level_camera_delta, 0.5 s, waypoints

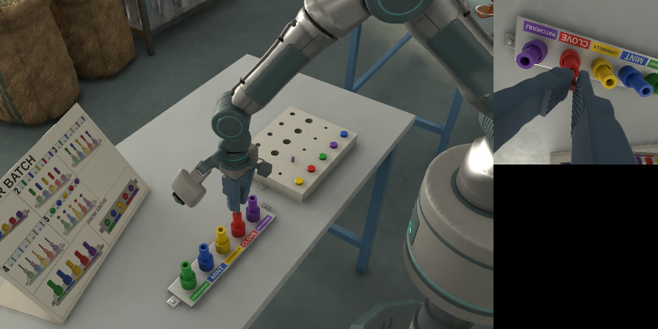R -55 808 726, -3 100 -4, -62 -5 -79, 6. Base. Camera 929, -2 68 73, 100 4 0

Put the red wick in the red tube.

R499525500500500501498 B500500500
